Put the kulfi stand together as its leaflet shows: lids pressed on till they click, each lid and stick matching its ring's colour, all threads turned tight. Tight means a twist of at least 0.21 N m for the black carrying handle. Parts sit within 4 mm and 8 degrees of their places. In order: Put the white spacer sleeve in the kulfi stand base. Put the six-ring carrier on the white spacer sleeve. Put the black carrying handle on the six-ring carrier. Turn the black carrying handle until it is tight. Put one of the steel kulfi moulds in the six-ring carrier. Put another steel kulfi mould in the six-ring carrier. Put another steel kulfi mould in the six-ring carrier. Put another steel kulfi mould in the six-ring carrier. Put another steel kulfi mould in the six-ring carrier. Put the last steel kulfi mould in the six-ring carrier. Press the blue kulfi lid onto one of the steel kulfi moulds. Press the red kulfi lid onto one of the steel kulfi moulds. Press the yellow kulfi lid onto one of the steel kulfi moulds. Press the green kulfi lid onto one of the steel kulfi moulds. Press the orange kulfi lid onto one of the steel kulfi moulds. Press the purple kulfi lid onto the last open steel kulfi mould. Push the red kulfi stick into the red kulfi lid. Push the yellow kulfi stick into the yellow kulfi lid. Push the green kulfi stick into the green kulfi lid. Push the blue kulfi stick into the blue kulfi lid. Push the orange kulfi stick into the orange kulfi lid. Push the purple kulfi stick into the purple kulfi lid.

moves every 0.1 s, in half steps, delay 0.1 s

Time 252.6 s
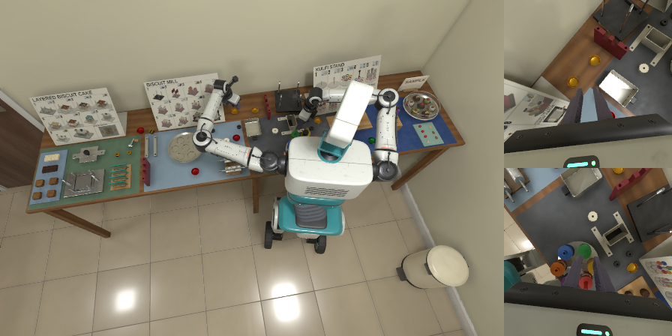C563 R568800468488599509558500582033e650726445 L475806505521593531583500444026e444751411

R624496543501530502500
R626502544501530502500
R626504544500530500500e592506462
R627506541502532499500e582506458
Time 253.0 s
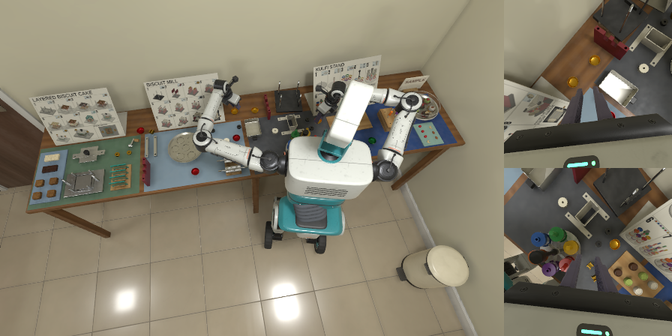C563 R593800476488598512573500569032e667727440 L475806505521593531583500444026e444751411

R625506542503532501500e576510455
R626506544503532501500
R626504544502530499500
R628504543502530499500
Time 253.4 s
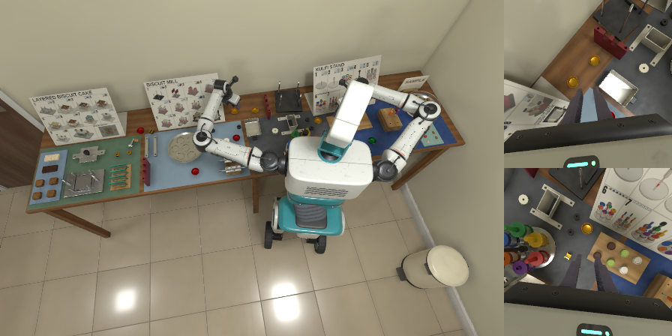C563 R621801486490598517587501549032e685729430 L475806505521593531583500444026e444751411

R628504543503532501500
R625504542503532501500
R625506542503530498500e527510471
R628506543503530498500e522508475
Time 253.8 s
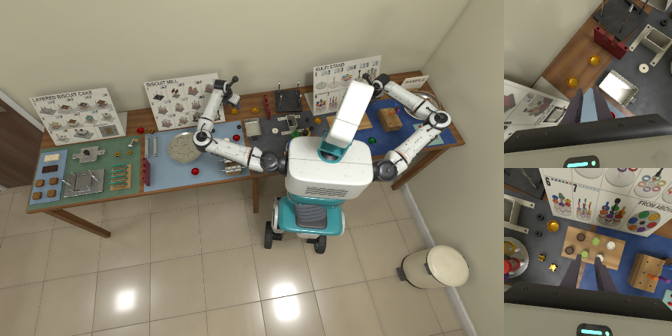C563 R649802495494598520596501527032e696734421 L475806505521593531583500444026e444751411

R628504543504532500500e517512482
R627504541504532500500e511510491
R627504541503530498500
R628504543503530498500
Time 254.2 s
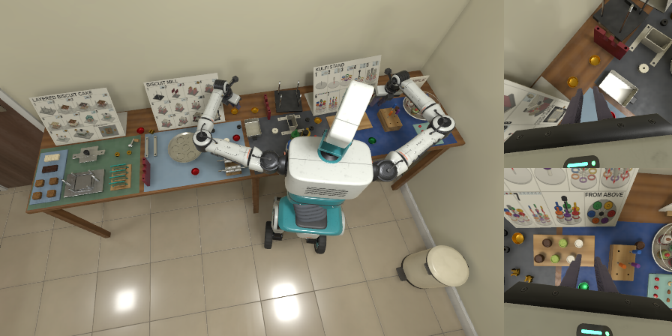C563 R677803504499597523600501504032e699737416 L475806505521593531583500444026e444751411

R626504544503532498500
R621506543503530498500
R608506537503526498500
R583510531503520498500
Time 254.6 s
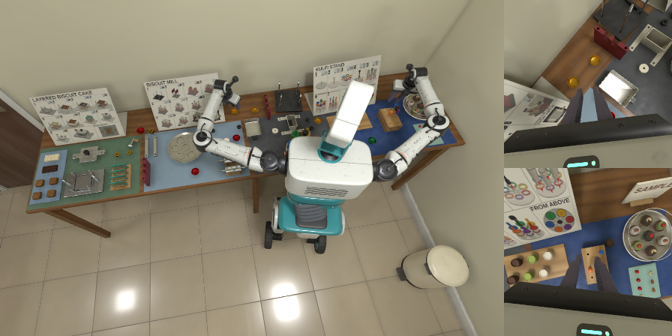C563 R708804513505597524598501478032e696741422 L475806505521593531583500444026e444751411

R545522519503512498500
R515526509
R505520504
R501510502
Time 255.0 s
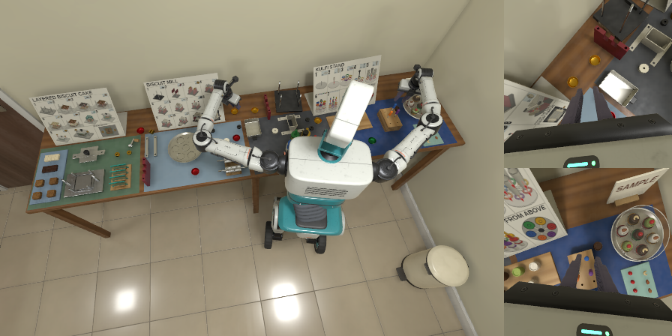C563 R714809515506597525596500473032e694743425 L475806505521593531583500444026e444751411

R498506501
hold
hold
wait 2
R498516501
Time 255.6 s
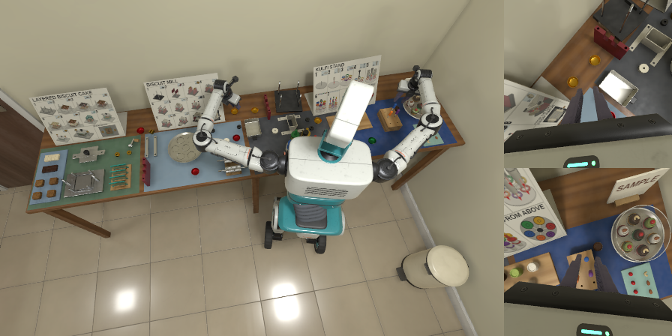C563 R714810515507597525596500473032e694744425 L475806505521593531583500444026e444751411

R497532502
R498546501
R501550502
R500540500
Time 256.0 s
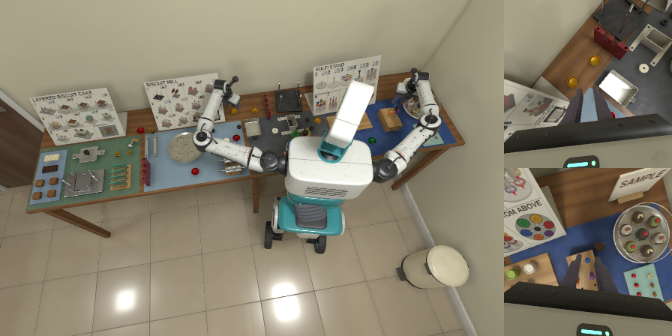C563 R714817516507597525596500473032e695748426 L475806505521593531583500444026e444751411

R500524500
R500510500
hold
hold
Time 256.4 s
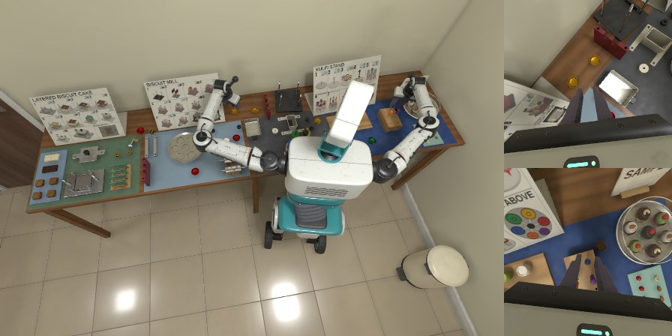C563 R714822516507597525596500473032e695749426 L475806505521593531583500444026e444751411

R500500500500502500468
hold
hold
hold
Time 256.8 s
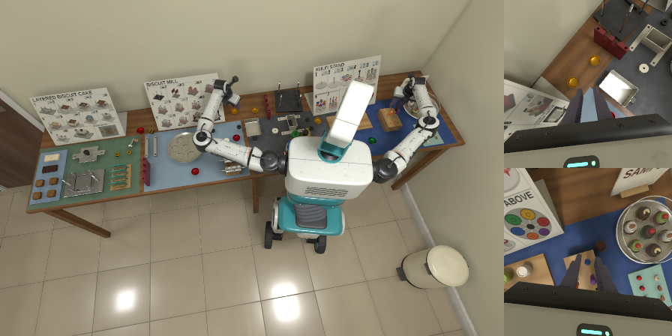C563 R714822516507597525596500472032e695749426 L475806505521593531583500444026e444751411

hold
hold
hold
hold
R500486500
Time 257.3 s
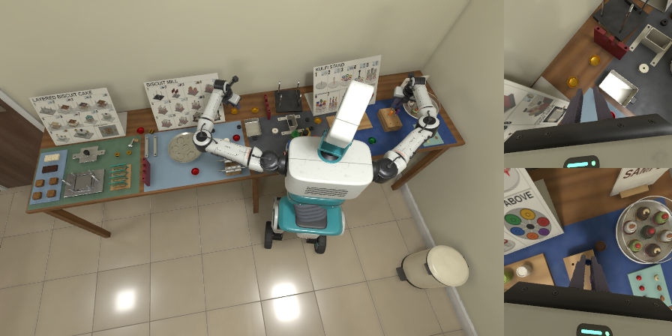C563 R714822516507597525596500473013e695749426 L475806505521593531583500444026e444751411

R500468500
R500440500
R496418498500498500500
R479400492500492500500
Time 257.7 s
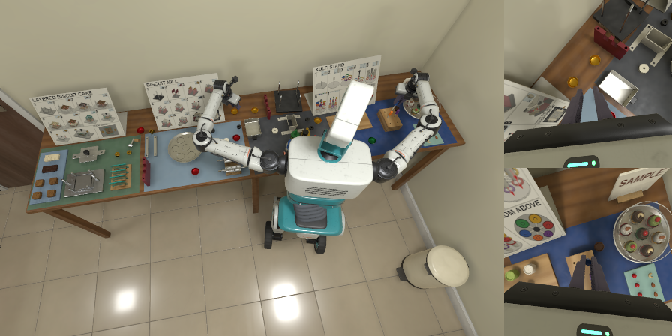C563 R714813516507597525596500473013e695746425 L475806505521593531583500444026e444751411

R459394483500486500500e506448480
R428414472500476500500e514452470
R403442461498466501500
R390464456498460501500
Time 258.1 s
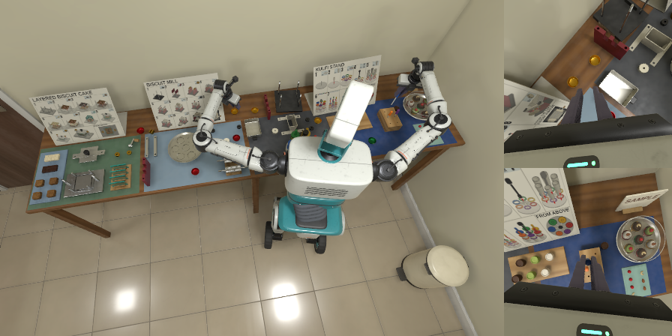C563 R702792511504596526599499487013e697736420 L475806505521593531583500444026e444751411

R383472453498458501500
R382476451498458501500
R381474452497458502500
R382476451497456502500e497482495
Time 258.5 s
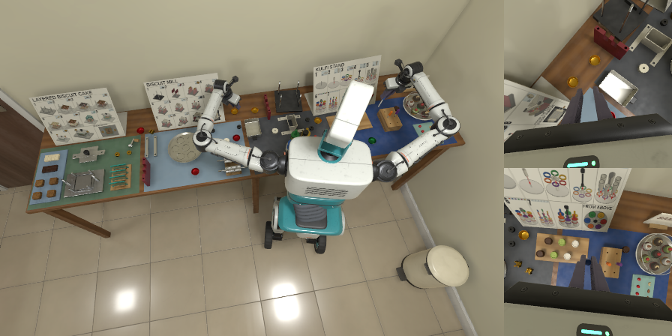C563 R673785500495597526597499522013e701733412 L475806505521593531583500444026e444751411

R381476452498456501500
R381476452498458501500
R381476452498458501500
R381476452499458503500
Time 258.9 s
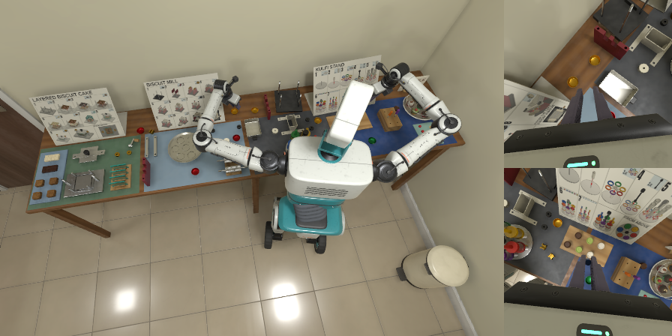C563 R647779489488597523585499552013e698728414 L475806505521593531583500444026e444751411

R382474451499458503500e472476522
R382474451498458501500e465472527
R382476451498456501500e459474533
R382476451498458501500e456474535
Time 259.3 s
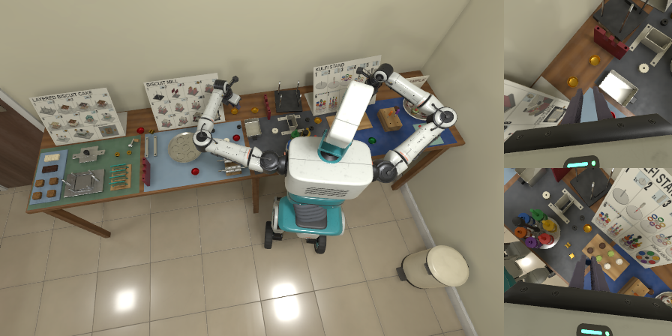C563 R624774480482597518567499574013e693724418 L475806505521593531583500444026e444752411

R384474450499458503500e448474537
R384474450499458503500e442476536
R384474450498458501500
R385474451498458501500
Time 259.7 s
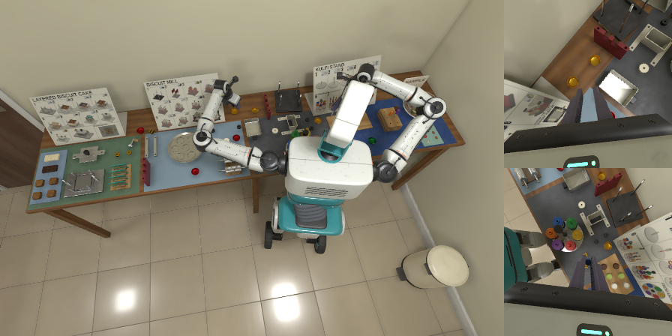C563 R599769469477597511540499592013e681718426 L475806505521593531583500444026e444751411

R387476450499458503500
R386486449501458502500
R389500451501460502500e415488530
R404524459499466503500e427500527
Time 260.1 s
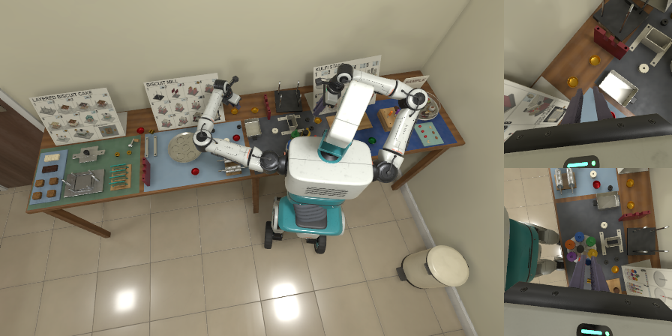C563 R573765458475597503509500600013e663714434 L475806505521593531583500444026e444751411

R426548468499472503500
R451566479501482502500
R468576487501488502500
R483580492
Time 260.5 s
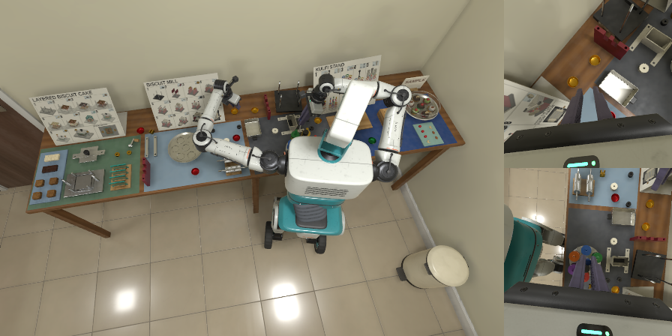C563 R558779451475597498489500599013e649718441 L475806505521593531583500444026e444751411

R493578497498498501500
R497560499
R500540500500500500500
R500524500
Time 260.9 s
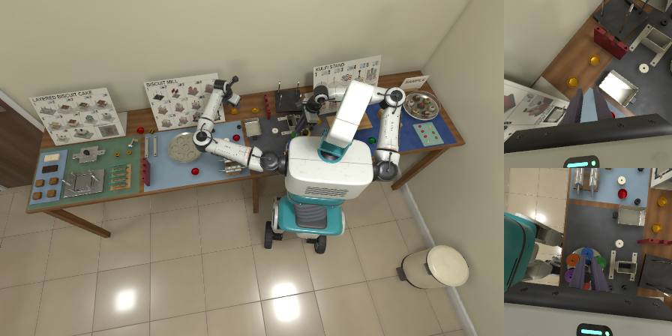C563 R557791451474597496488500599013e649723444 L475806505521593531583500444026e444751411

R503514501
R500506500
hold
R500500500
